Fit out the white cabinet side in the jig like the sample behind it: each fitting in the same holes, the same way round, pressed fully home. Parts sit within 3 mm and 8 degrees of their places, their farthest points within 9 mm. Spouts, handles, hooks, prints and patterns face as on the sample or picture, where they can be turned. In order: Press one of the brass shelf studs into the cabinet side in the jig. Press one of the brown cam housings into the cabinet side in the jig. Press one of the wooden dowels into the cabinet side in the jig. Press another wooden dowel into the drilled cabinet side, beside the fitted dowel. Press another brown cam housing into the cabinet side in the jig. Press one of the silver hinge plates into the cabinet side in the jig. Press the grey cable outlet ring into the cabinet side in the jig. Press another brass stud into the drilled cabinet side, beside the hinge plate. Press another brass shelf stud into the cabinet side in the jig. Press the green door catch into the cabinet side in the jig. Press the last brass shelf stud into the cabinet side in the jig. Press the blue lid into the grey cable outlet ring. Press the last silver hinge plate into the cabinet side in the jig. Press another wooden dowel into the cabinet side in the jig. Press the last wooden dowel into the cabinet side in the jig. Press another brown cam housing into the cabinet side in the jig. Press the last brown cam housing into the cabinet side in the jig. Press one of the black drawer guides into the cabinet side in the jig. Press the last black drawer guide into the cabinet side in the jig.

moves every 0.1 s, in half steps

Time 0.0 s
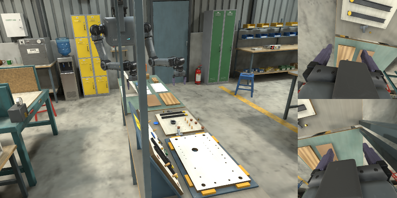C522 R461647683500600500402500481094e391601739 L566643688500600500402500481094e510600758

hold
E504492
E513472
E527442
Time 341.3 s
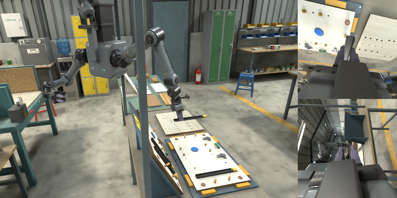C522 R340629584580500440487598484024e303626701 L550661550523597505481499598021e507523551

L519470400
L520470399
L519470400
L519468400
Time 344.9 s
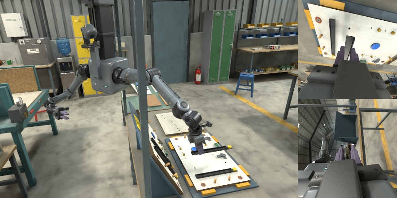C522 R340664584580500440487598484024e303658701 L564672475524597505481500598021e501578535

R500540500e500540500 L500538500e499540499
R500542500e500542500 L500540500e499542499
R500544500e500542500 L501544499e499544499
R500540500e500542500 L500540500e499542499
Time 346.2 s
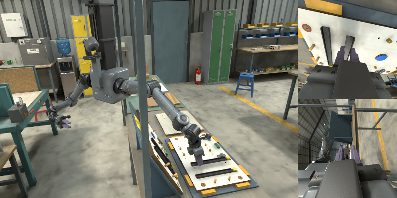C522 R340683585580500440487598484024e303679701 L564691475524597505481500598021e500597535

hold
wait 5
L500506500
L499512501
L499514501
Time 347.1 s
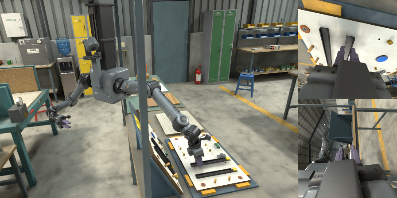C522 R340683585580500440487598484024e303679701 L564693475524597505481500598021e500598535

L500510500
L501506499
L501504499
L500506500
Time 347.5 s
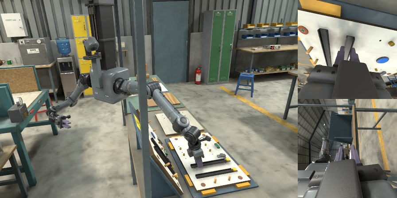C522 R340683585580500440487598484024e303679701 L564695475524597505481500598021e501599534

L500506500
L500508500
L500508500
L500508500
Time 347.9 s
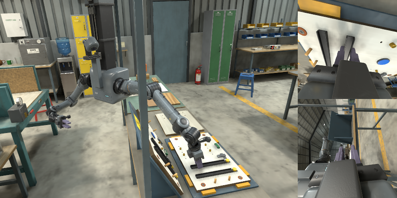C522 R340683585580500440487598484024e303679701 L564696475524597505481500598021e501601534

L500506500
hold
L500502500
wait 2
L500502500500500500511
hold
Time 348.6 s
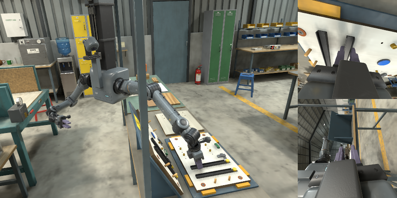C522 R340683585580500440487598484024e303679701 L564697475524597505481500598021e500601534

hold
L500498500
L501486501
L507472502496500501468
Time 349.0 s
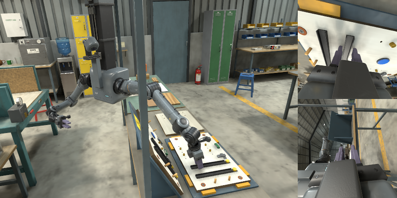C522 R340683585580500440487598484024e303679701 L564696475524597505481500598032e501600534

L517476501484502504500
L530488502474504508500
L537498507470504509500
L538500505467504509500
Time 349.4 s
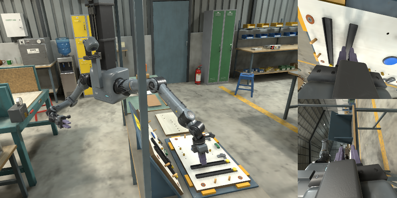C522 R340683585580500440488598484024e303679701 L571692476519597485483518597005e509594543

L537498504466504510500
L537496504466504510500
L537496504467504509500
L534498504470504509500
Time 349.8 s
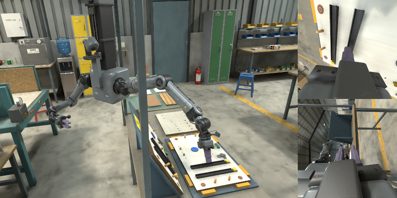C522 R340683585580500440487598484024e303679701 L578692477512592463484538591000e520594555

L523506504480502505500
L510514502489500502500
L503512500
hold
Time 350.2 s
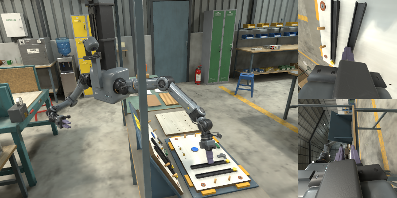C522 R340683585580500440487598484024e303679701 L581694478509588454484547587000e524597558

hold
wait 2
L500504500
L500510500
L499512501
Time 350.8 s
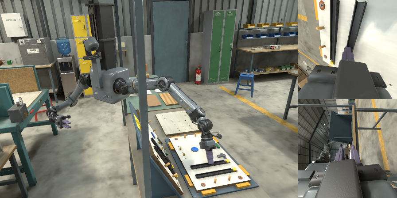C522 R340683585580500440487598484024e303679701 L581695478509588454484547587000e524598558

L499512501
L499508501501500501500
hold
hold
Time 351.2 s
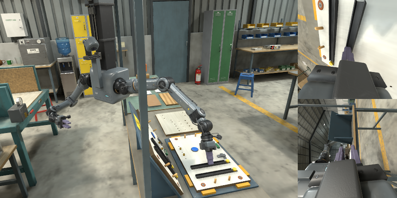C522 R340683584580500440488598484024e303679701 L581696478509588454483547587000e524598558

L490524507504500502500
L484542512507500502500
L477556519510500505500
L471570525511500506500
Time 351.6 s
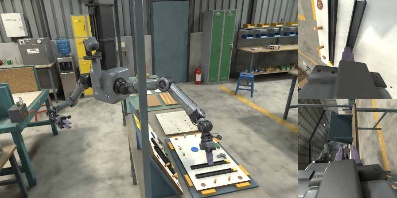C522 R341683584580500440488598484024e303679701 L581696477509589455483546587000e524598558

L469572526
L471570525
L477556519510500505500
L484538515506500503500
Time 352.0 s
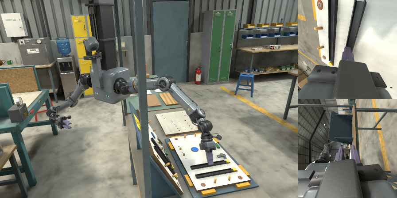C522 R341683583580500440488598484024e303679701 L581696477509588454483547587000e524598558

L491522508504500502500
L496508504504500502500
L497506503
R499498501
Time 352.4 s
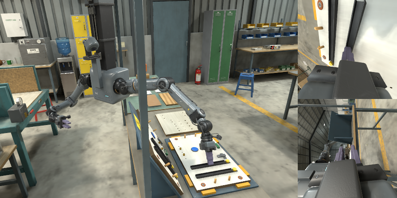C522 R340683584580500440487598484024e303679701 L581696478509588453483547586000e524599558

L497506503503500500500
hold
hold
L500490500
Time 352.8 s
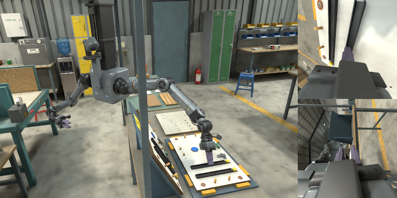C522 R340683584580500440487598484024e303679701 L581696478509588454483547587000e524598558

L500470500500500500500
L501444504501500499500
L500428511506500500540
L495418527511500503540
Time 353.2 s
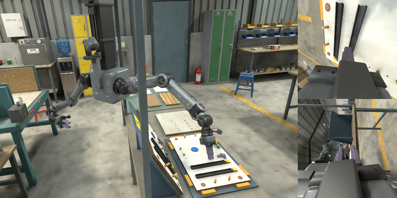C522 R340683585580500440487598484024e303679701 L581685479509589455483545588000e522590560

L491418546518500505540
L490420553524500505540e469434507
L490422556524500505540e466440505
L488422555524500505540
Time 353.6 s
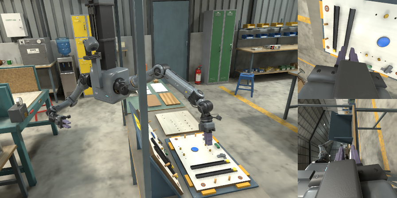C522 R340683585580500440488598484024e303679701 L579667490507595470482531593024e516576562

L490426551521502505540
L492442541517502503540
L495460530514500503540
L498480516507500502527
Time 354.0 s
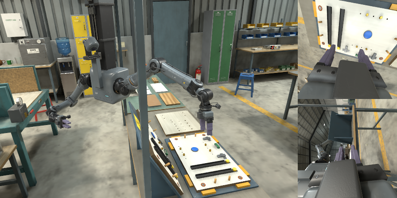C522 R340683585580500440488598484024e303679701 L577654499504598482482518597081e511568564

L500494503501500501500
L500502500
hold
hold
R500500500500500500540
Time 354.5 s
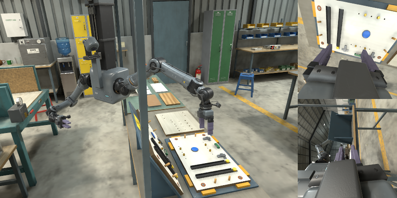C522 R340683585580500440487598484024e303679701 L577654499503598483482517597094e511568564

R500500500500500500540
R500500500500500500540
R500500500500500500540
R500500500500500500540
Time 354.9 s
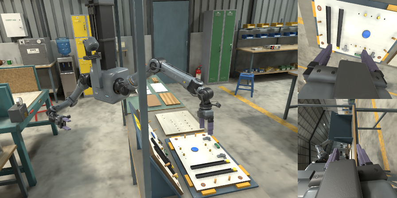C522 R340683585580500440487598484063e303679701 L577654499503598483482517597094e511568564

R500500500500500500538
hold
hold
hold
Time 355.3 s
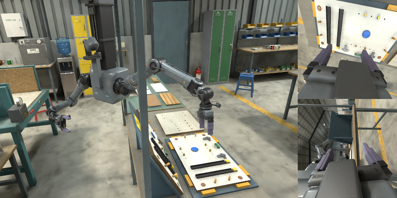C522 R340683585580500440487598484094e303679701 L577654499503598483482517597094e511568564

hold
hold
hold
hold
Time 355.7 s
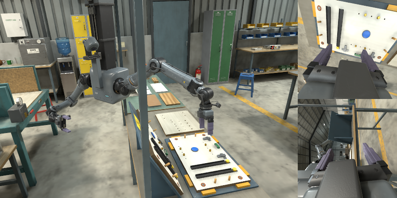C522 R340683585580500440487598484094e303679701 L577654499503598483482517597094e511568564

hold
hold
hold
hold
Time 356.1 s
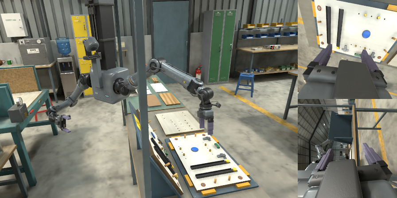C522 R340683585580500440487598484094e303679701 L577654499503598483482517597094e511568564

done
